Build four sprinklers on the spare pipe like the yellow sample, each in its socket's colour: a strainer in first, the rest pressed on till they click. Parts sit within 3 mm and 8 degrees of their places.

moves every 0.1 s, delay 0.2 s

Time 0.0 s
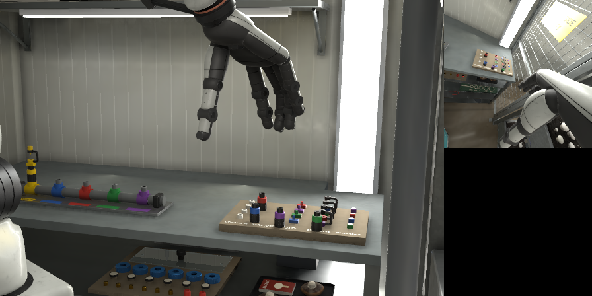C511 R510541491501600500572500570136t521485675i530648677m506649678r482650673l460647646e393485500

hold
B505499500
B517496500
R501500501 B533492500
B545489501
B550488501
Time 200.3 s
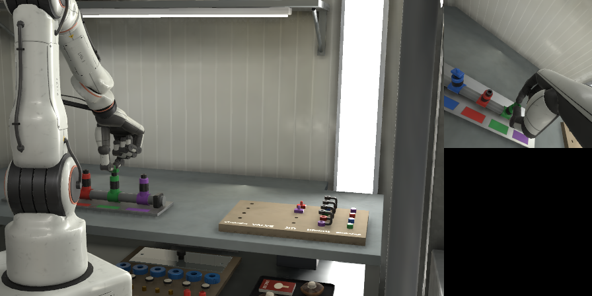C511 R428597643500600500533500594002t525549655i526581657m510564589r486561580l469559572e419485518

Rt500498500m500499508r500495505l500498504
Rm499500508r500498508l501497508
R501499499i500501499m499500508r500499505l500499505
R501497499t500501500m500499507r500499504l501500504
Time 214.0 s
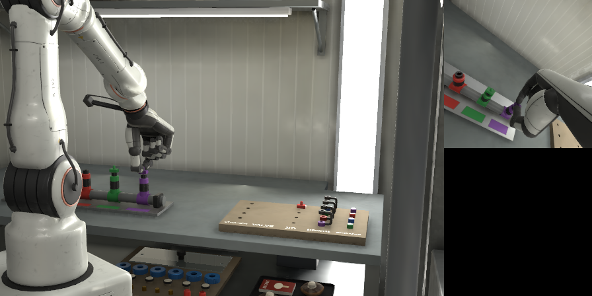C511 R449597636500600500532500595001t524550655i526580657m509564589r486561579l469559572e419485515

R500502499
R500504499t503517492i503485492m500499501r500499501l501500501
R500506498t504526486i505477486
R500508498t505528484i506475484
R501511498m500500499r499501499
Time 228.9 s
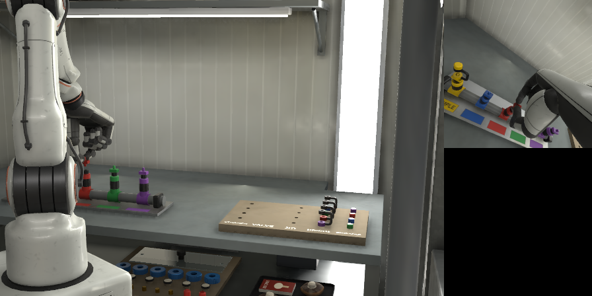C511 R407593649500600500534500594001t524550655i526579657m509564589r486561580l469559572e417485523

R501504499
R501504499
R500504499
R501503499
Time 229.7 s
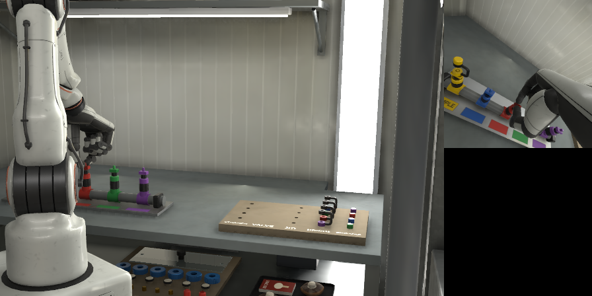C511 R407597649500600500534500594001t525550655i526579657m509564589r486561580l469559572e417486525

hold
R501502499
R501503499t503517492i503485492m500500502r500500501l501499501
R501505498t504525486i504477485
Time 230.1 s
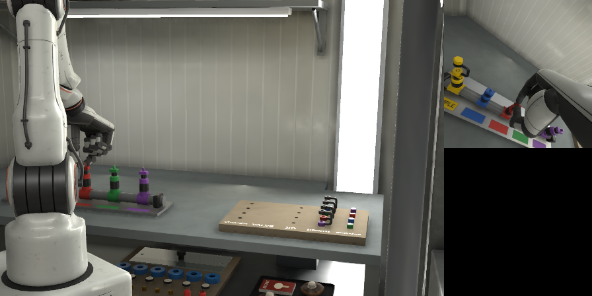C511 R407597649500600500534500594001t525550655i526579657m509564589r486561580l469559572e417486525

R501508498t504528484i504474483m500500501l500500501
R500510498m500500499r500501499l500501500
R501513497
R501515497t504528485i505473482
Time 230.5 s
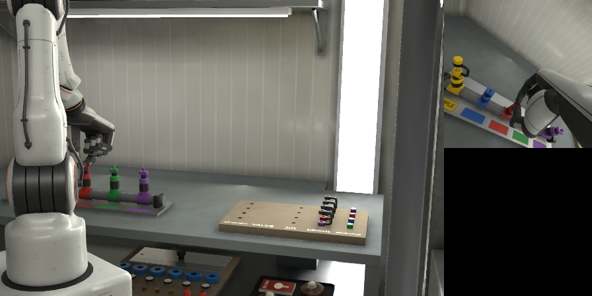C511 R407597649500600501534499594000t524550654i527580657m509564590r486561581l469559573e417486525

R501517496l500500499
hold
hold
R501512497
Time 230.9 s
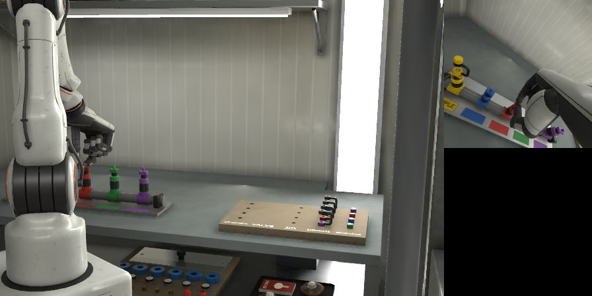C511 R407597649500600502534498594001t524550654i526580657m509564589r486561580l468560572e417486525

R501507498
R501503498
R501500499
R501499499
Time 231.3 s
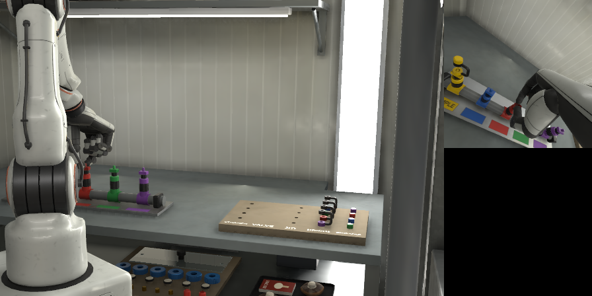C511 R407597649500600501534499594000t524550655i526579657m509564589r486561580l468560572e417486525

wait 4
R501500499
hold
hold
Rt502515493i503485492
Rt500499500i500499500
Ri500501500
R501500499t500498500i500502500
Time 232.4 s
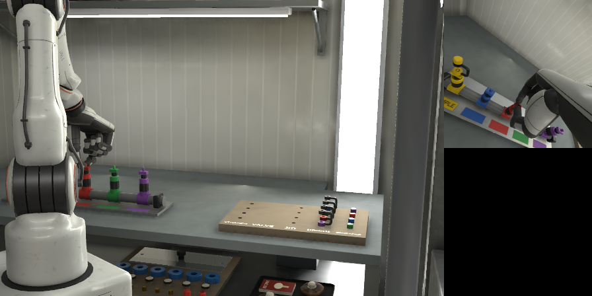C511 R407597649500600500534500594001t524550655i526579658m509564589r486561580l468560572e417486525

Rt500497500i500503500
Rt500497500i499503500
Rt500496500i499507500m500499506r500497504l501498504
Rt500498500i499506499m500499508r500498504
Rt501500500m500500508r500497509l501497508
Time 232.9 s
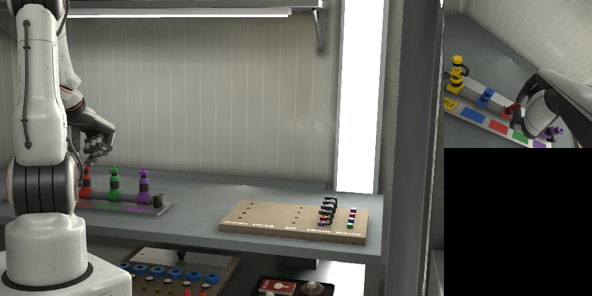C511 R407597649500600500534500594005t524546655i526583658m509564590r486561580l468559572e417486525

Rm499500508r500499506l500499505
R501498499m499499507l501499503
R501495499i500499500m500499505r500500503l501500502
R500491499l501500502
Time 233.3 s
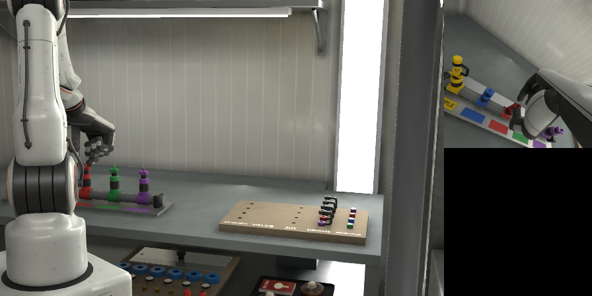C511 R407597649500600500534500594008t524546655i525588657m509562601r486558589l469556580e417486525

R500487499m500500502r500500503l500500502
R504485499r500500503l500500502
R511483497r500499502l500500502
R523485495500501500500
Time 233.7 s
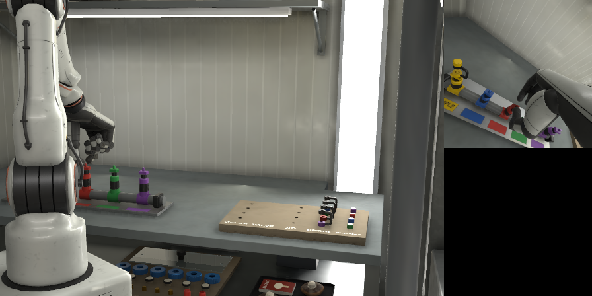C511 R407593649500600500534500594007t524546655i525588657m509561605r486558592l469556583e417485522

R539489492500502500500
R551495490500503500500
R558499489500503500500
R561502488499503500500
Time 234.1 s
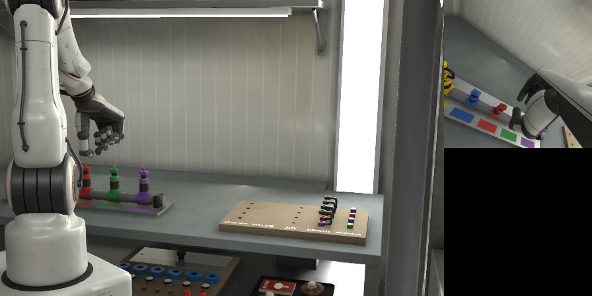C511 R420588646500600500536500593007t525546655i525588657m509561605r486557594l469556584e418485517

R563503488500503500500
R563503488500504499500
R563503487500504499500
R563502488500503499500
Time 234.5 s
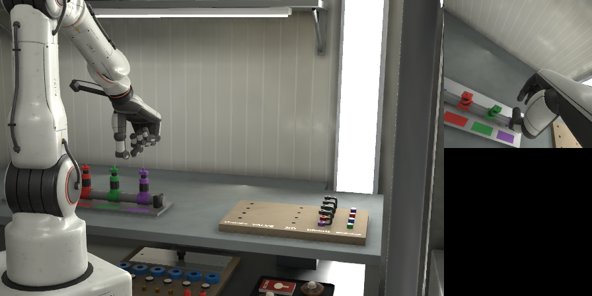C511 R447589642499600500540500592007t525546655i525588657m509561605r486557594l469556584e419485516

R563502488500503499500
R563504488500503498500
R563503488500504498500
R563503487500504499500
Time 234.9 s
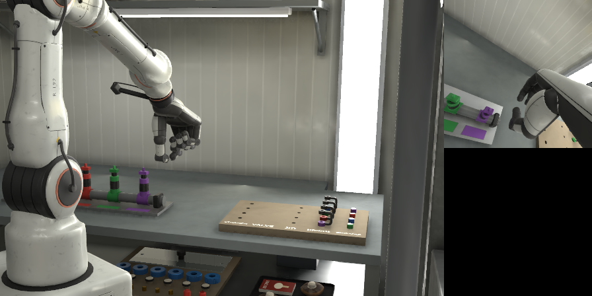C511 R474590637499600500544501590007t525546655i525588657m509561605r486557594l469556584e422485521

R563503487500503499500
R562504488500503498500
R561504488500503498500
R562503488500503499500
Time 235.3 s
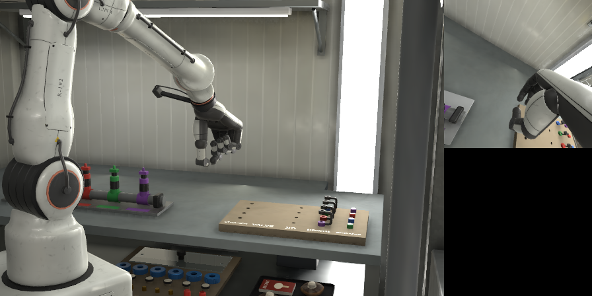C511 R502591632499600500548500588007t525546655i525588657m509561605r486557594l469556584e431487529

R563503488500504499500
R562503488500504499500
R561503488500503499500
R561503489500503498500
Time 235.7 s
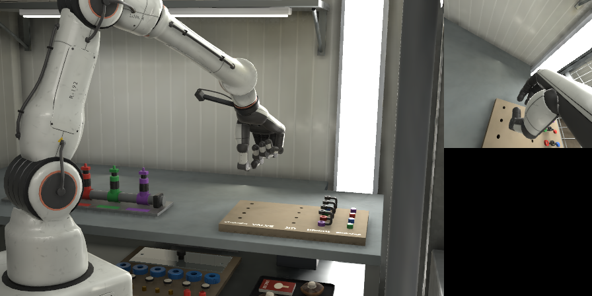C511 R530593627499600500553501585007t525546655i525588657m509561605r486557594l469556584e445492535

R561504489500503498500
R557505489500503499500
R549505491501503499500
R538505493
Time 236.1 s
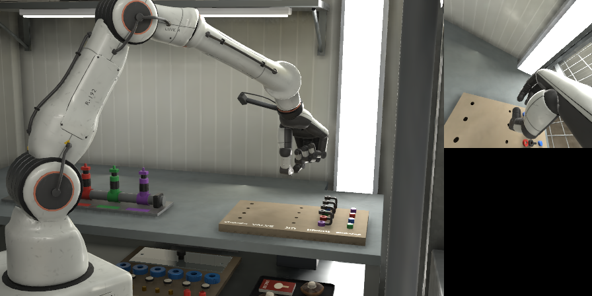C511 R557595622499600499556501583007t525546655i525588657m509561605r486557594l469556584e461500540

R527505495500502498500
R515503498
R505501500
hold
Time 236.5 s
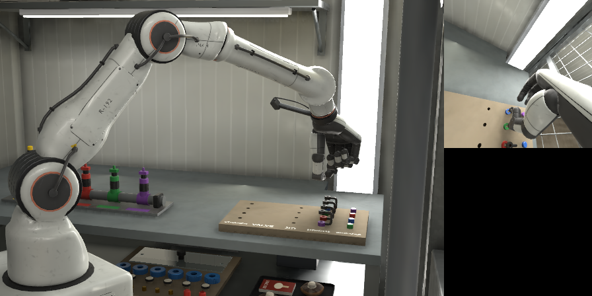C511 R573598619499600500558501581007t525546655i525588657m509561605r486557594l469556584e470507542

hold
hold
hold
hold
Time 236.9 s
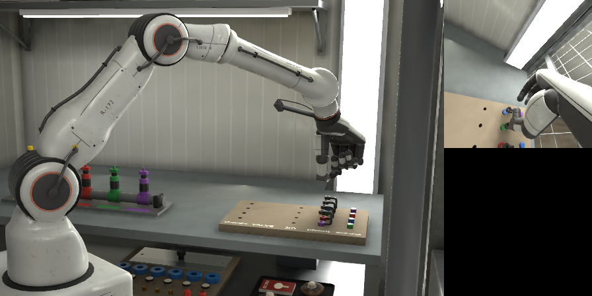C511 R574598619500600500559500581007t525546655i525588657m509561605r486557594l469556584e470507542

R497498500
R497498501
hold
hold
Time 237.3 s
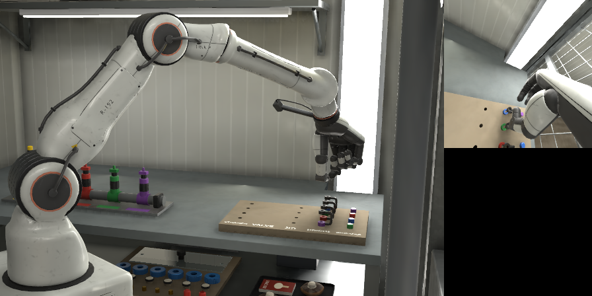C511 R573598619500600500559500581007t525546655i525588657m509561605r486557594l469556584e469506542

R499499499
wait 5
R499500499
R499507500
R499515500
R499520500
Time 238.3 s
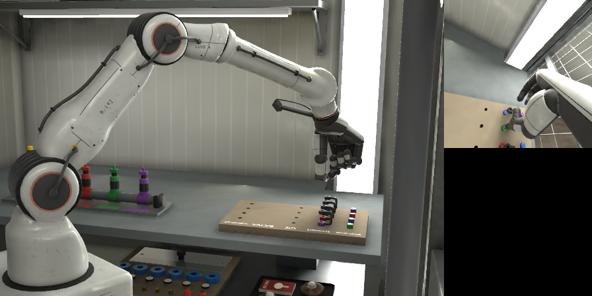C511 R573598619500600500559500581007t525546655i525588657m509561605r486557594l469556584e470507542

R499519499
R499516499
R500512499
R500506500
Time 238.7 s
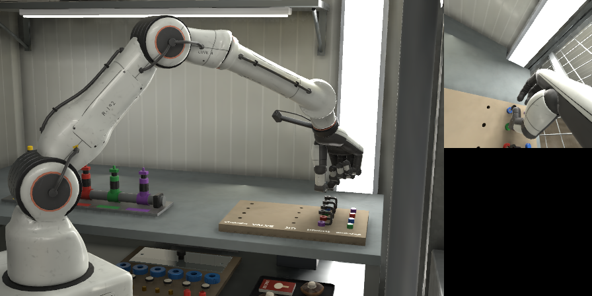C511 R573607619500600500558500581007t525546655i525588657m509561605r486557594l469556584e471509543

hold
hold
Rt500503500i500497500
R499499499t500505500i501495500
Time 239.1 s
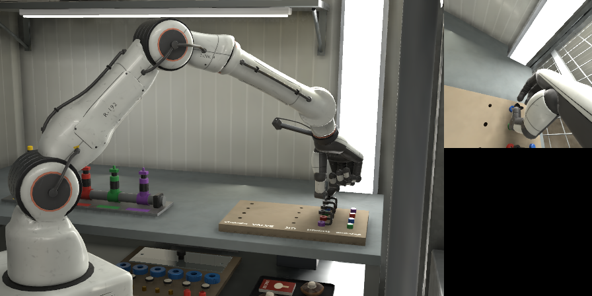C511 R573609619500600500559500581007t525546655i525588657m509561605r486557594l469556584e472509544

Ri501495500
Rt500503500i501494500
Rt500503500i500495500
Rt500503500i500494500
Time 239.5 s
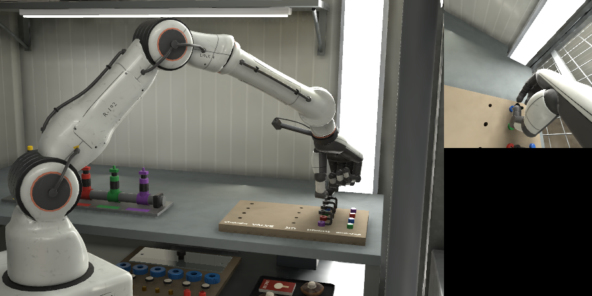C511 R573609619500600500559500581000t525551655i526582657m509561605r486557594l469556584e472509544

Rt500501498i500498498
Rt501504496i501495496m500500496r500501497l501500497
Rt501508495i501492495m500499495r500500496l501501496
Rm500500495r500500496
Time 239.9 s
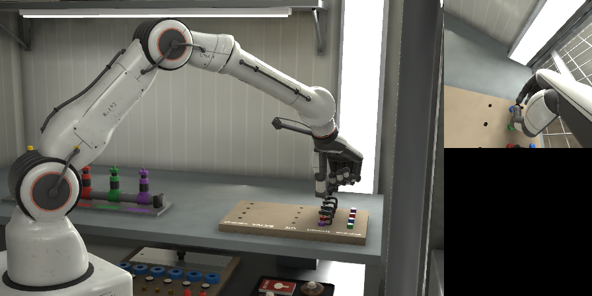C511 R573609619500600500559500581000t524550655i526580657m509562604r486557593l469556583e472509544

Rt502510496i502492496m500500495r500500496l501501497
Rm500500495r500500496l501501497
Rm500500496r499500496l500501497
Rt501510496m500500496r499501496l500501497
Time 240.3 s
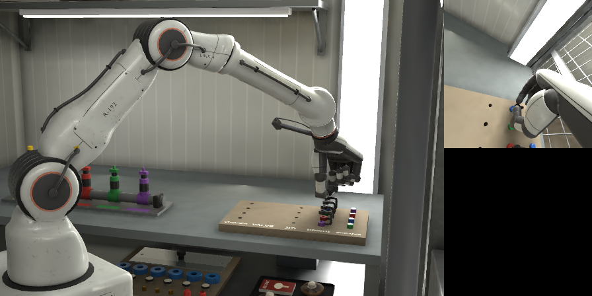C511 R573609619500600500559500581000t524550655i526580657m509561597r486557587l470557578e472509544

Ri501491496m500500496r500501496l500501497
Rm500500496r500501496l500501497
R499497499
R499494499m500502498r499502498l500501498
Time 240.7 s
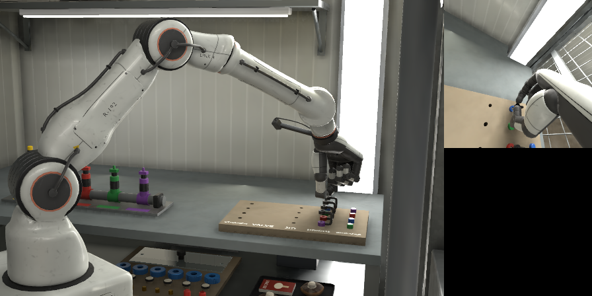C511 R573609619500600500559500581000t524550655i526580657m509561592r486558582l469559574e472509544

R499491500
R499489500
R494485501t502510495m500501499r500502499
R486481502
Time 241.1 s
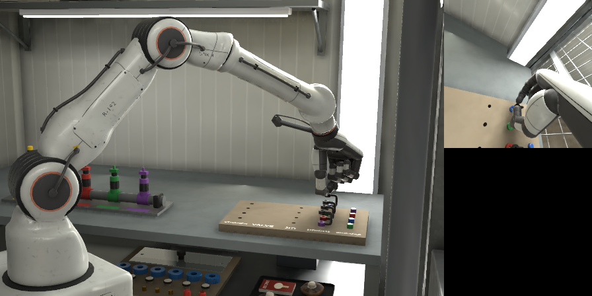C511 R573606619500600500559500581000t524550655i526580657m509563590r485560580l469560573e471508543

R471481505
R458482507
R448484509
R442487510
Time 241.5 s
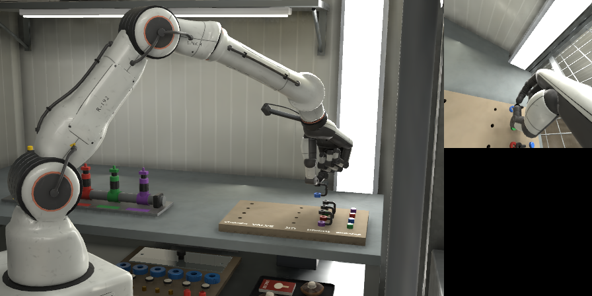C511 R561599622501600500559499581000t524550655i526580657m509564589r486561580l469560572e462501541

R438489511
R438490511
R439490511
R439490511
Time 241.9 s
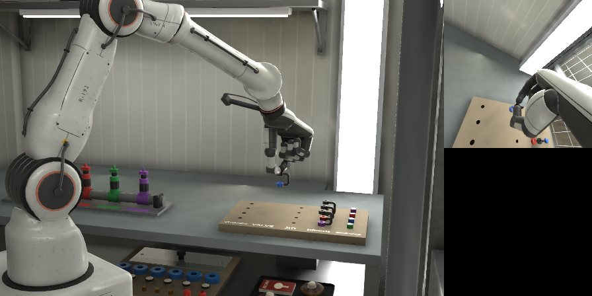C511 R535594626501600500559499581000t524550655i526580657m509564589r486561580l469560572e444491536

R439489511
R438490511
R439490511
R440490511
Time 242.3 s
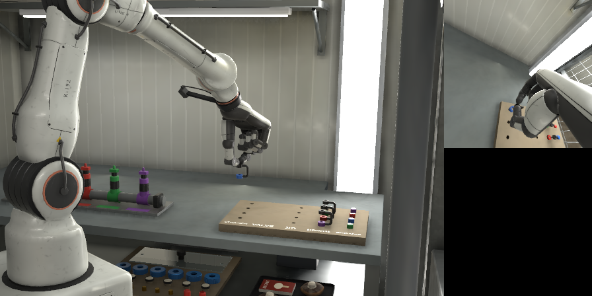C511 R508589632501600500559499581000t524550655i526580657m509564589r486561580l469560572e430487528

R439489511
R439489511
R438489511
R439490512
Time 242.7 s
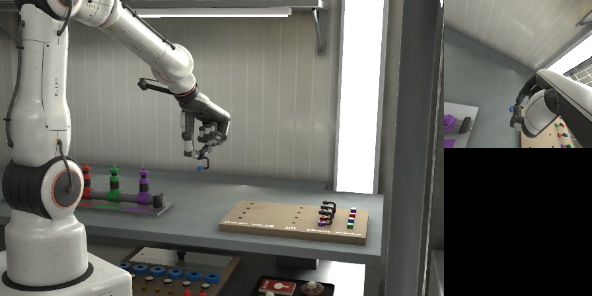C511 R481585637501600500559499581000t524550655i526580657m509564589r486561580l469560572e421485520

R440490512
R439490512
R439489511
R439489511
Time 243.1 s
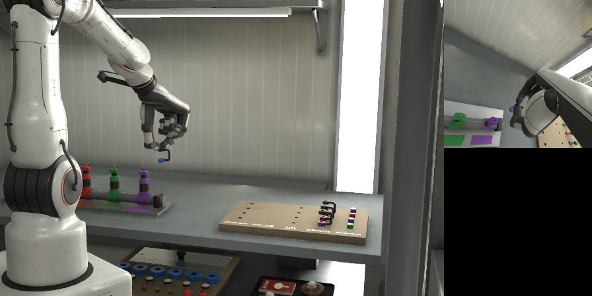C511 R454581642501600500559499581000t524550655i526580657m509564589r486561580l469560572e419485515

R439490512
R439490512
R439490512
R440490512
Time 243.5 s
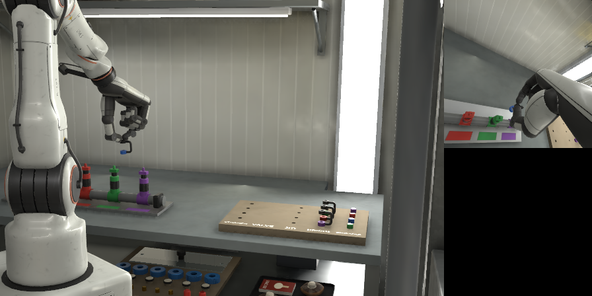C511 R427576647501600500559499581000t524550655i526580657m509564589r486561580l469560572e418485517

R439493512
R440496511
R447502510
R456508509
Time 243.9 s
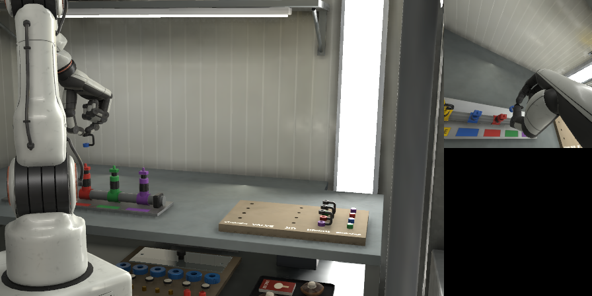C511 R401573652501600500559499581000t524550655i526580657m509564589r486561580l469560572e415486525

R470511506
R482511503
R492506501
hold
